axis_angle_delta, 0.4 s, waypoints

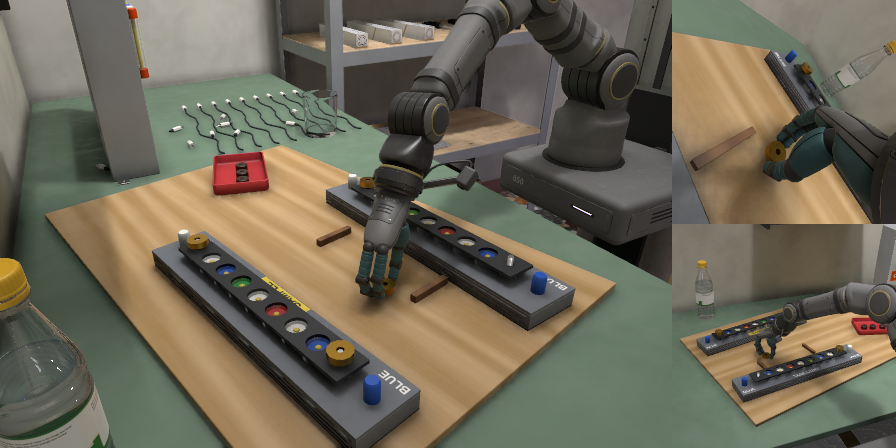R 620 181 28, -1 0 -100, 86 51 -1, 31, tips 12 17 104, 17 61 105, 4 60 105. Base. Camera 911 654 411, -38 -80 -47, -90 44 -3

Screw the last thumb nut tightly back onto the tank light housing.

position: 0.0 0.1 -0.2; gripper: 1.9; thumb: 0.1 0.4 0.0; index: 0.0 -0.6 0.0; middle: 0.0 -0.7 0.0
base: 0.0 0.0 0.0
